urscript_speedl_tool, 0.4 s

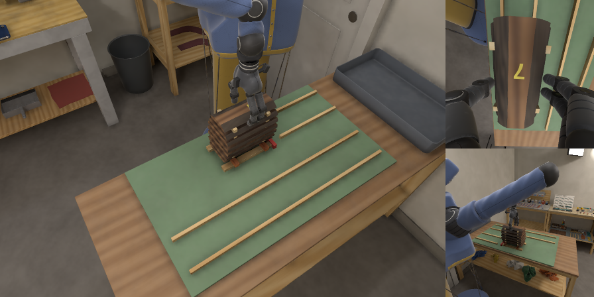R 83 800 771, 0 100 -2, 54 -1 -84, 95, tips 0 -62 177, 15 56 178, -15 56 178. Base. Camera 1032, 1 80 60, 100 -1 0

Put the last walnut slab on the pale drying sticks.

speedl(in_tool([0.017, -0.023, -0.142, 0.01, 0.01, 0.00]), a=5)
rq_move(31)
set_thumb([0.000, -0.034, 0.000])
set_index([0.000, 0.041, 0.000])
set_middle([0.000, 0.041, 0.000])
set_base([0.000, 0.000, 0.000])
